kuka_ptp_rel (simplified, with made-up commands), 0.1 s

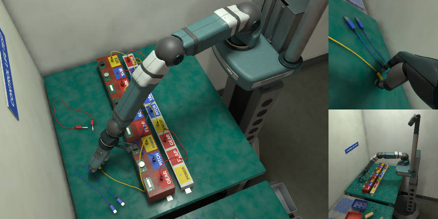R joints -12 80 63 -2 -19, 742 148 19, 9 -18 -98, 89 46 -1, 15, tips 16 25 124, 15 68 125, 7 43 74. Torso joints 783. Base. Camera 689 729 1226, -21 -51 -83, -92 38 0

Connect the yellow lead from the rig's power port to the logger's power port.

PTP_REL {A1 -0.03, A2 0.17, A3 -0.16, A4 0.01, A5 0.03}
GRIP(14.9)
